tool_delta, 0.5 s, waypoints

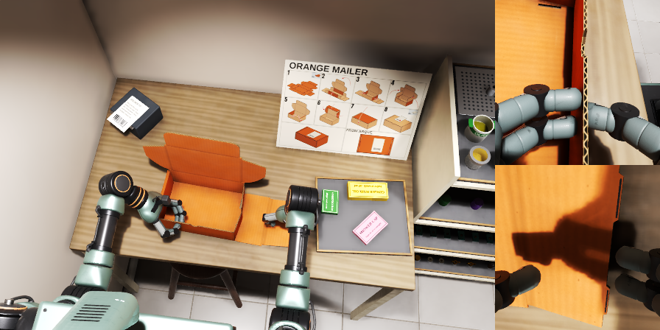R 104 1372 438, -13 99 2, 98 13 -11, 55, tips 0 -36 134, 12 36 137, -12 36 136. L -198 1342 434, 66 71 -24, -21 -13 -97, 0, tips 0 10 128, 12 -5 129, -12 -6 130. Base. Camera 1398, 0 91 42, 100 0 0

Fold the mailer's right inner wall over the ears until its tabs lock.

R492471512505501482501t500499501i500500499m500500500 L498499504499500499500t500483488i500513492m500516489 B500500500
